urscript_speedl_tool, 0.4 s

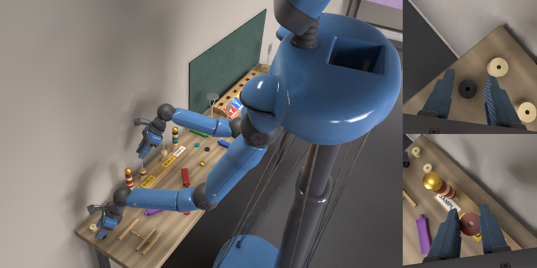R -230 1094 1174, -50 84 -23, -36 4 93, 28. L -371 1254 884, -50 86 -7, -13 0 99, 42. Base. Camera 1296, 2 64 77, 100 -3 0

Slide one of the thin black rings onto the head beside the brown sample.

speedl(in_tool([-0.006, 0.002, 0.025, -0.01, -0.01, 0.00]), a=5) # right
rq_move(255) # right
speedl(in_tool([-0.029, 0.000, 0.047, 0.00, 0.00, 0.00]), a=5) # left
rq_move(142) # left
set_base([0.000, 0.000, 0.000])
